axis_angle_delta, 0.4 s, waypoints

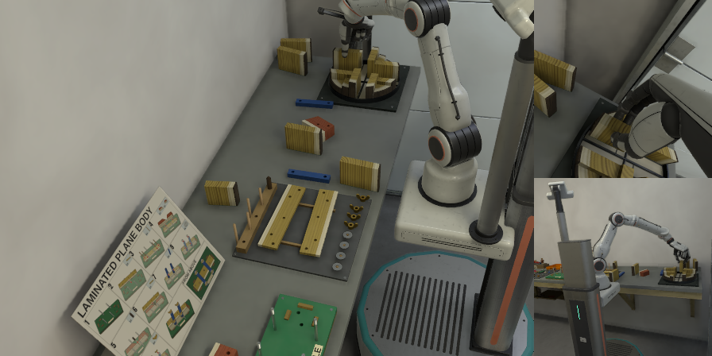R 499 -562 1000, 15 -1 -99, -1 -100 0, 21, tips 22 46 176, 34 88 178, 9 89 178, -14 61 80, -31 59 72. Base. Camera 55 1338 2164, 30 -67 -68, -94 -32 -9

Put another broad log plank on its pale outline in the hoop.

position: 0.6 -0.4 -3.8; rotation: -0.91 -0.31 -0.28 0.1; gripper: 0.6; thumb: 0.2 1.5 -0.4; index: -0.1 -0.7 -0.2; middle: 0.0 -0.6 -0.2; ring: -0.1 0.0 0.0; little: 0.1 0.0 0.0
base: 0.0 0.0 0.0
